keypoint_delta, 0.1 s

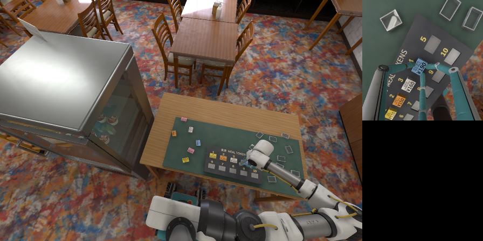R 424 1074 257, 1 100 -2, -21 -1 -98, 29, tips 0 -30 200, 14 8 200, -14 8 200. Base. Camera 1128, 0 88 48, 100 1 0

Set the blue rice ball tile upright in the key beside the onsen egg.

R499501499498500487504501516t500508499i496494498m503495499 B500500500
